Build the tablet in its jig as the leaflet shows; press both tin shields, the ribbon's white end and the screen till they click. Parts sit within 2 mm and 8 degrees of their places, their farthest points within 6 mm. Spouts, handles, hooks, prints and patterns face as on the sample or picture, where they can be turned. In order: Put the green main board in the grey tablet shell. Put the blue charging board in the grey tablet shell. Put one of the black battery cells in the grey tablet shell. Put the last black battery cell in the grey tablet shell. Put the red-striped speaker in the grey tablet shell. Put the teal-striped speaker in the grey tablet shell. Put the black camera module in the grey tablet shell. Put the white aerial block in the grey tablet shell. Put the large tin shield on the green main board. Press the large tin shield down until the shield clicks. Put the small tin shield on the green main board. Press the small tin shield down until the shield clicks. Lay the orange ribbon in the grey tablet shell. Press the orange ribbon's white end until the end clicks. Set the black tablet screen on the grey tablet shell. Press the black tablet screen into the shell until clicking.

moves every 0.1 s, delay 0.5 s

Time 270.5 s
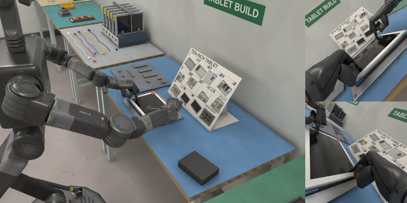C533 R525711551510588546519453586000t521544580i517551625m506543575r490540566l478539560e469662451 L477712584547588506413547488000t521456580i517449625m506456574r490460566l478461560e368664620

R500509497 L500507499
R500510497 L500509499i500501500
R500510497 L501508499i500503499
Li501504499
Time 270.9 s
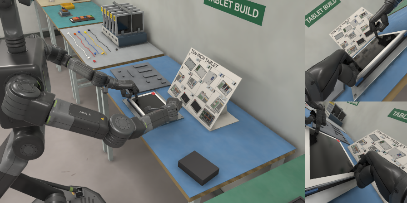C533 R525711552510588546519452586000t521544580i517548625m506543575r490540566l478539560e469662451 L477712584547588506413547488000t521456580i516448626m506456574r490460566l478461560e368664620

hold
L501508499
Li501506498
R501509498 L501507499i501507498
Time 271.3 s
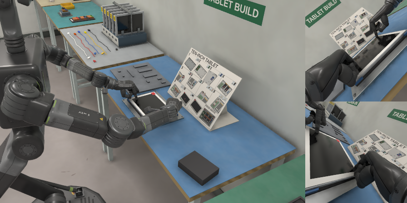C533 R524712551510588547519452586000t521544580i517549625m506543575r490540566l478539560e469663452 L477712584548588507413548489000t521456580i516448626m506456574r490460566l478461560e368665620

R501503498 L501501499
R501495497i501496498 L500493499i501507498
R502482492 L497480503i501507498
R504468485i500497499 L491467509i501505498
R507459473 L483460519i500499500
R510461465i500501500e510476465 L476462527i500499500
R509471468i500502501 L479471525
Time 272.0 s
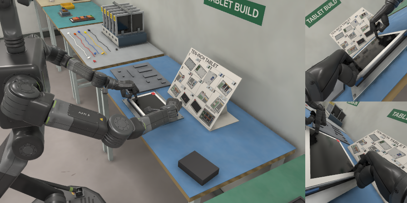C533 R524712551510588547519452586000t521544580i517549625m506543575r490540566l478539560e469662451 L477712584547588506413548488000t521456580i517451625m506456574r490460566l478461560e368664620

R506481479 L487481516i500498501
R503491490 L494491507
Ri499502501 L498496502
Li499498501
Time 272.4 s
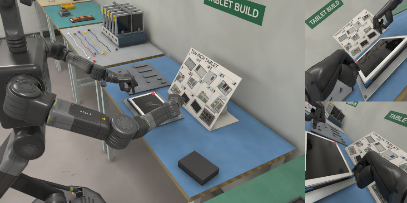C533 R527700544510588546519453586000t521544580i518545624m506543575r490540566l478539560e473654439 L473700590547588506413547488000t521457580i518456623m506456574r490460566l478461560e362650626

hold
hold
hold
Li500498501
